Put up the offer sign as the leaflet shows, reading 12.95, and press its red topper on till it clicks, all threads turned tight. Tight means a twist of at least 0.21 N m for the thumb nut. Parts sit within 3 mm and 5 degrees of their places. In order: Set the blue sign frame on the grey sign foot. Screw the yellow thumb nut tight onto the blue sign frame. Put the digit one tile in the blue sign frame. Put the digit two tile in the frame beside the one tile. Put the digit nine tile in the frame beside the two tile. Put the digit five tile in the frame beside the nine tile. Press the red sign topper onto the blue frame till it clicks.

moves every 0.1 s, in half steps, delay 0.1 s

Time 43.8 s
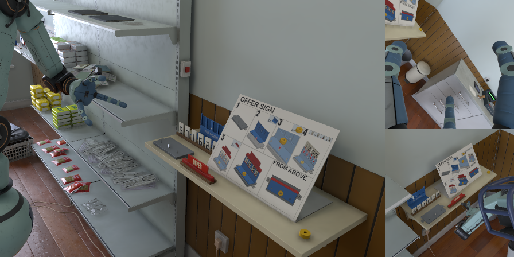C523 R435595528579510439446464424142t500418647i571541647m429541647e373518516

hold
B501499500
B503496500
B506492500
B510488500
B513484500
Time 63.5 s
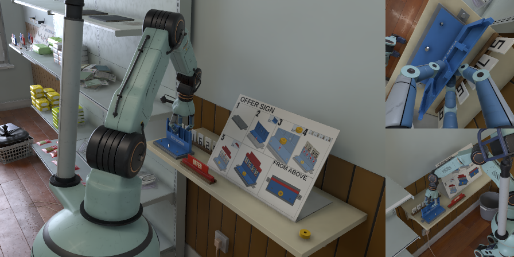C523 R491649602486598517576499565011t500482646i506508646m491507643e482537522

Ri518506500m490504503
Rt500498500i515504500
R500496500t500497500i509503501m492504502
R503476495t500496500i505502501m492504501
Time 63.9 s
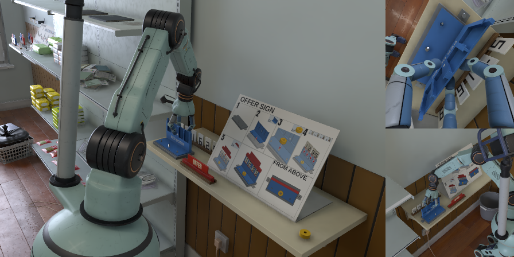C523 R491649601486598517576499565032t500476646i522513646m481511646e482537521

R507452491t500495500
R513436482506500501500
R521434470511500502500
R538440447518500501500
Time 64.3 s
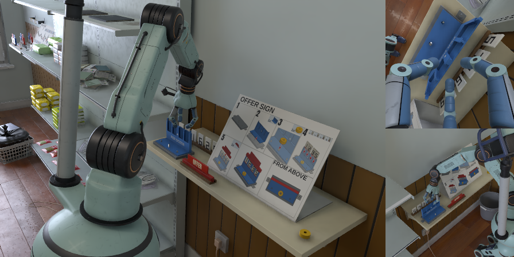C523 R494636598486597522576496565042t500471646i525514646m475514647e481531513

R552452426524500500500
R559466415527500502500
R561478415529500501500
R551490430524500500500
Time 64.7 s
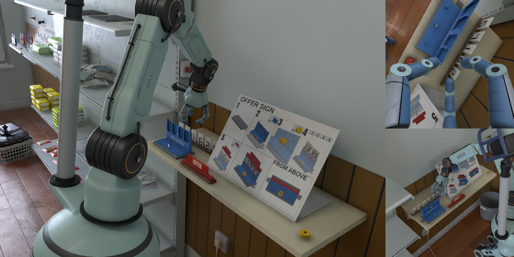C523 R505628583485591538576486564042t500471646i525514646m475514647e481523498

R539496445518500499500
R531498454514500500500
R532500452514500500500
R544502434518500501500
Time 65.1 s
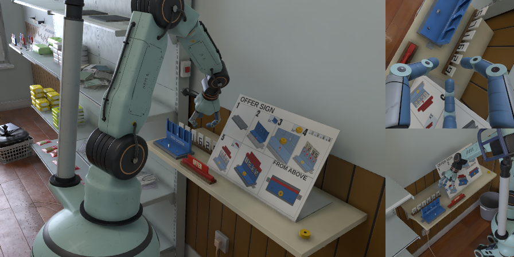C523 R515627571485584553576476560042t500471646i525514646m475514647e480519487

R555506416522502500500
R560512409522502498500
R558516409516500497500
R556518409508500497500
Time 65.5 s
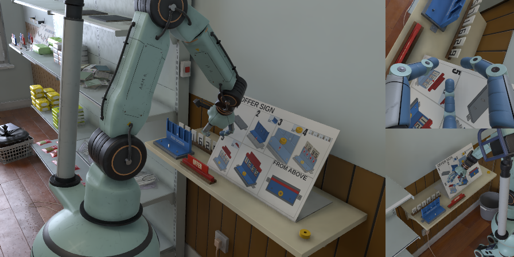C523 R527629552486574566577466555042t500471646i525514646m475514647e484519482

R556520409499502496500
R554524410495502495500
R552526410495502495500
R554526410495502495500
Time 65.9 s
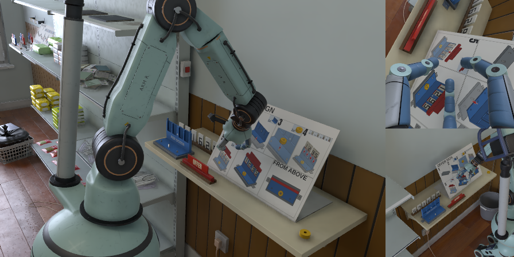C523 R540633532490574566577464553042t500471646i525514646m475514647e491521478

R554526410493500495500
R554528410487500494500
R552528410481502493500
R552528410474502492500
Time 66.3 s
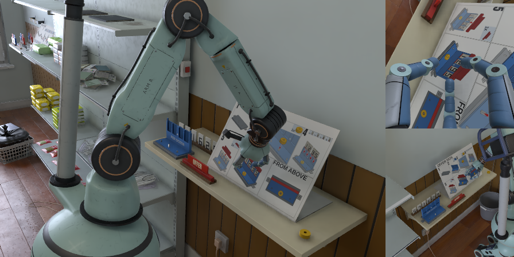C523 R550638515493578562576464554042t500471646i525514646m475514647e497523475

R554528412468500491500
R552526414464500490500
R553526416462500490500
R553526418462500490500
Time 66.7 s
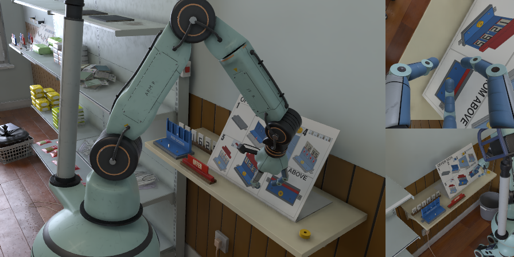C523 R563645493499591540574473562042t500471646i525515646m475514647e502525471

R557528415462500490500
R557528415462500490500
R557528417466500492500
R556526422472500493500
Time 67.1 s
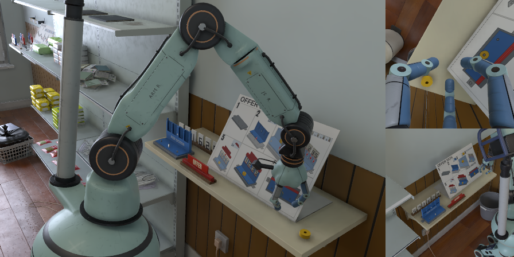C523 R575652474505599516572485567042t500471646i525515646m475514647e509529470

R551526429481500495500
R538522447489500496500
R525516465
R511508484
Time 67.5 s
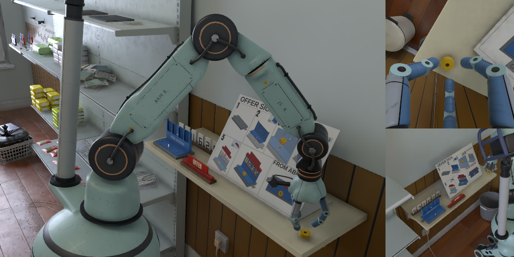C523 R583656461507599508572489568042t500471646i525515646m475514647e516534466

hold
R502500502
hold
R500502500i499500500m501499500
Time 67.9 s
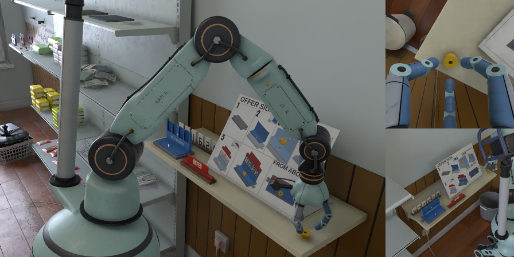C523 R584657461508599508572489569042t500471646i525515646m475514647e516534466

R502512502t500504499i495497498m506497498
R505524503t500500501i499500500m501500500
R505532505498500500500t500504499i495497498m505497498
R505530503t500500501i501501501m498501501
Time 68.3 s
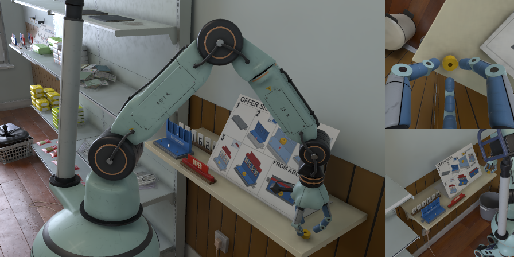C523 R584661461508599507572490569037t500472647i523513646m478513646e519537466

R505524503
R502518502
R500510500t500499500
hold
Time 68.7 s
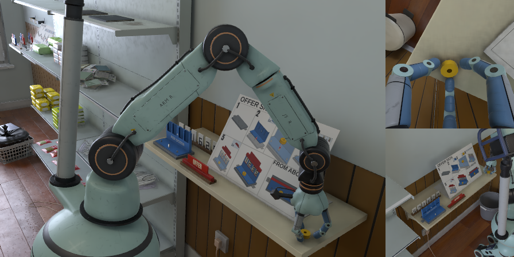C523 R585665462508599507572490569038t500474646i523514646m476514647e521539466

Rt500501500i499499500m502499500
Rm501499500
Rt500504500i496497500m505497500
hold
Rt500504500i496498500m505497500
Rt500504501i496498500m505497500
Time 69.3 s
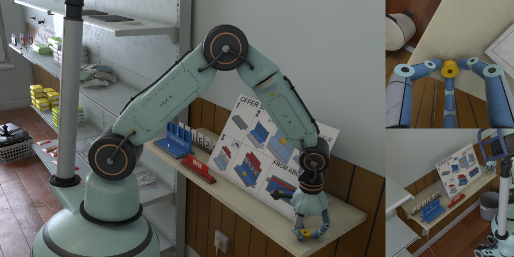C523 R585665462507600507572490569030t500477646i520511646m480511647e521539466

Ri496498500m505497500
Rt500499500i500499500m501499500
Rt500503498i494496497m506497497
Rt500508496i489494494m511494494
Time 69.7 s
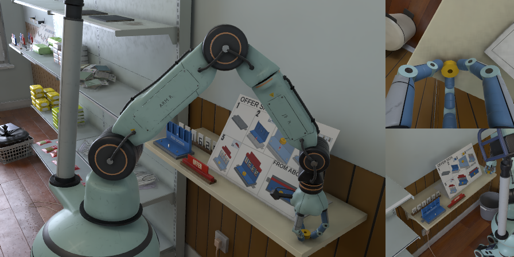C523 R585665462508600507572490569026t500479647i519511647m483510648e521539466

Rt500511495i486492492m514492492
Ri486493493m513493493
hold
Ri487493494
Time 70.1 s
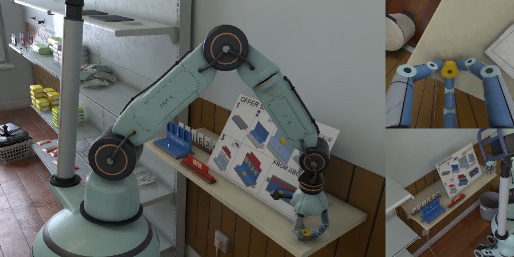C523 R585665462508599507572490569023t500480645i517510646m484509646e521539466

hold
R500498500
R498478502
R497458505
R483446519504498501500
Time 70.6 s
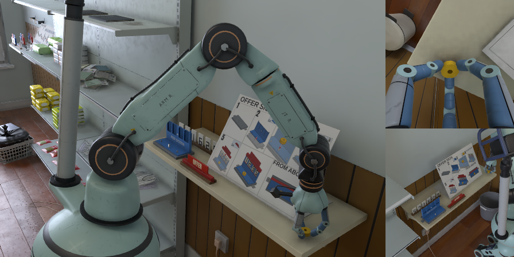C523 R585662462508599507572490569023t500480645i518510646m484509646e520538466

R470446538507498503500
R457454558511498504500
R448460576515498506500
R445466582517498507500
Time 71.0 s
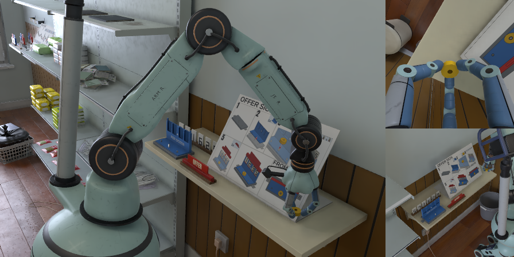C523 R576650474505599514571486569023t500480645i518510646m484509646e508529470

R446472586520498509500
R446476586522498510500
R444478587522498510500
R444480589522498508500
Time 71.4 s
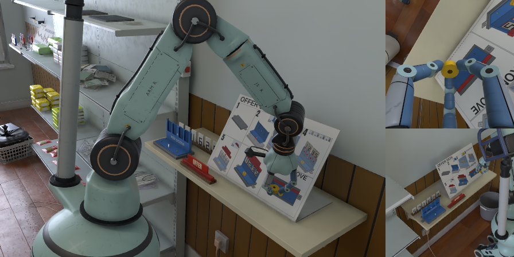C523 R563644493499596528572481567023t500480645i518510646m484509646e500524474

R444482587521498507500
R442484587517496507500
R440486587513498506500
R438488588509500505500
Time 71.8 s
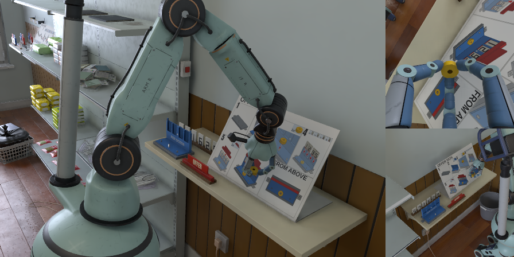C523 R550640512494592539571476566023t500480645i517510646m484509646e493521477

R438488588
R438490588
R437492586
R435494586i487492494m513495494
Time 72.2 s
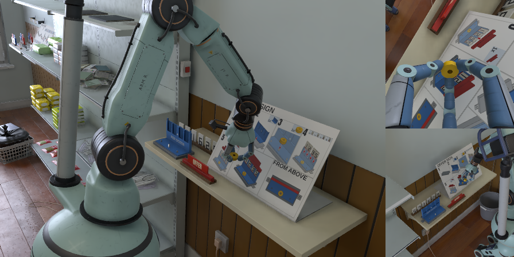C523 R536638531493591541572476565023t500480645i517510646m484509646e485519480

R433494586
R432496587500498498500
R435498582495500497500
R444500566493500497500
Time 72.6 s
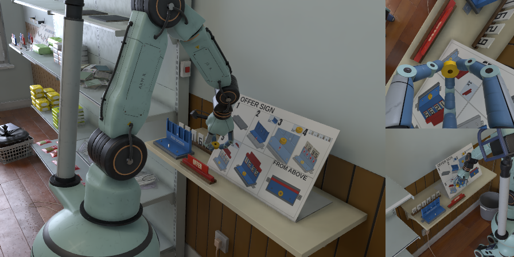C523 R521637549495592538571477566023t500480645i518510646m484509646e479518483

R458502552493500497500
R465502544493502497500
R465502543493502497500
R463502543491500497500
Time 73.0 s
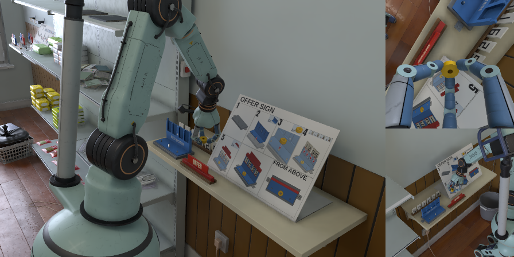C523 R513638559498594533571479567023t500480645i518510646m485509646e478518487

R462506541491500497500
R464506541491500497500
R461506543489502498500
R449512555487502496500
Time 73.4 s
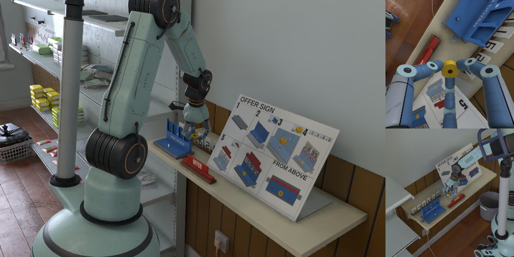C523 R505639568500597525571482568023t500480645i518510646m485509646e478520493

R433520570483502495500
R426528577483502493500t500509497i486492493m512493494
R430534577485502492500
R437542570487502496500
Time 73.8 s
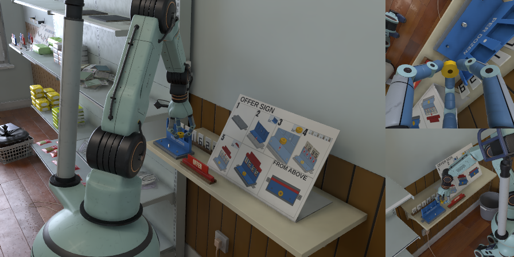C523 R490645583506599512571487569023t500480646i518510646m484509646e475527509

R445546560489500498500
R461542543
R474534527
R490518512
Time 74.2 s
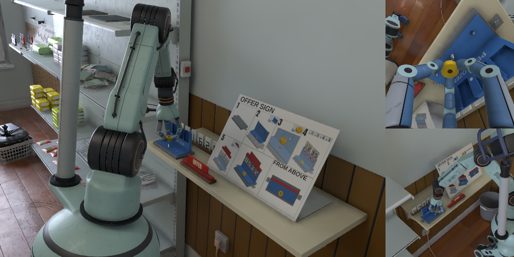C523 R480654593507599507571490570023t500480646i518510646m484509646e472535522

hold
hold
hold
hold
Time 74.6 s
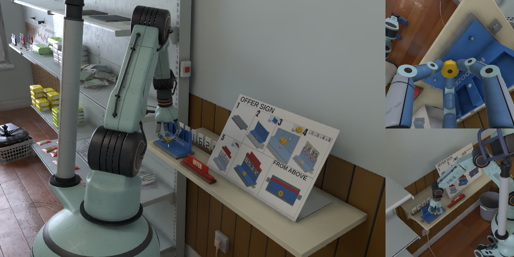C523 R480655593507599508571490570023t500480646i518510646m484509646e472535523

R504502501498502500500
R507506503494504503500
R507508503
R504508501
R502508500
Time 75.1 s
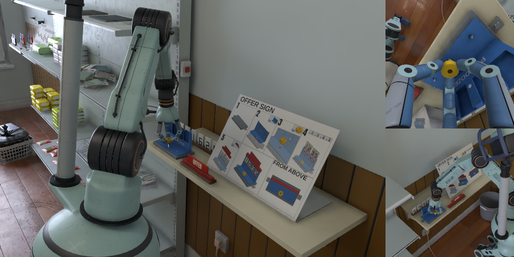C523 R481656594506600505572492568023t500480646i518510646m484509646e473537524

R500506500
R500506500
R500506500
R500508500
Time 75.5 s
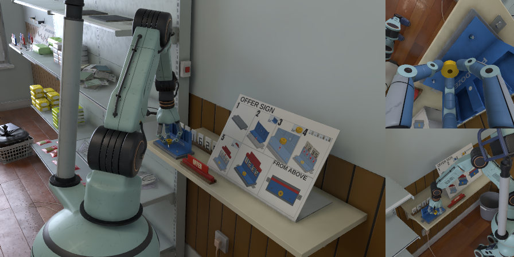C523 R481658594506600505572492569023t500480646i518510646m484509646e473538525

R500510500
R500512498
R500508498
R500506498498506500500
